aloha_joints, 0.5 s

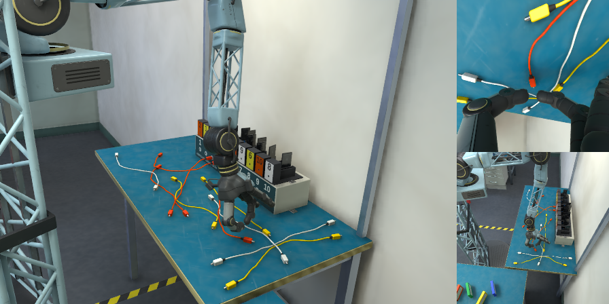R joints 15 76 -15 117 1 -22 -21, 467 -314 856, 8 -31 -95, 100 6 7, 13, tips 0 -19 157, 30 123 159, 0 17 160, -30 125 157. Torso joints 842. Camera -370 -868 1493, 74 56 -37, 61 -79 4
[0.255, 1.325, -0.269, 2.042, 0.026, -0.392, -0.368, 0.08, 0.000, -0.019, 0.157, 0.030, 0.123, 0.159, 0.000, 0.017, 0.160, -0.030, 0.125, 0.157, 0.842]

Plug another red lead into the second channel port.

[0.252, 1.352, -0.266, 2.016, 0.053, -0.382, -0.350, 0.09, 0.000, -0.019, 0.158, 0.030, 0.125, 0.156, 0.000, 0.017, 0.160, -0.030, 0.125, 0.157, 0.842]
